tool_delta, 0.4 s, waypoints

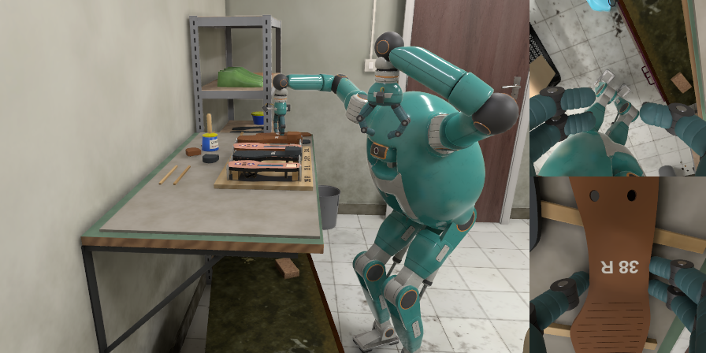R 68 439 1898, 0 100 1, -19 -1 98, 50, tips 0 -33 145, 12 34 146, -12 34 146. L 315 267 1097, 0 100 0, -89 0 46, 35, tips 0 27 130, 12 -26 131, -12 -26 131. Base. Camera 466, 0 33 95, 100 1 0

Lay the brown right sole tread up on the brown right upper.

R510471463500500475483t500525493i500478495m500478495 L500500500501501499500t500500500i500501500m500501500 B500500500
